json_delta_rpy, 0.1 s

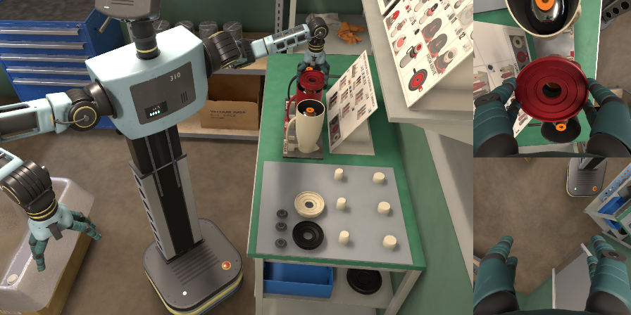R 380 -417 492, 0 0 -100, 0 100 0, 112, tips 19 -66 131, 19 66 131, -19 66 131, -19 -66 131. L 52 679 289, 1 0 -100, -77 -64 0, 97, tips 19 56 131, 19 -58 131, -19 -57 132, -19 56 132. Base. Camera 1029 -362 1284, -58 38 -72, 58 81 -4

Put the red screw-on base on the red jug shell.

{"left": {"grip": 0.73}}
